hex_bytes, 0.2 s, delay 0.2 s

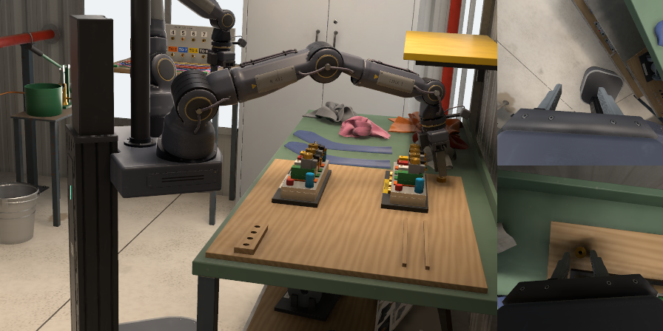R 551 515 1877, 25 97 0, -1 0 -100, 38. L -81 394 2388, 0 100 0, 54 0 -84, 70. Base. Camera 562, 1 27 96, 100 -4 0

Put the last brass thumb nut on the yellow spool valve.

7E97FF841800800800A718008008008008008005D8800800800
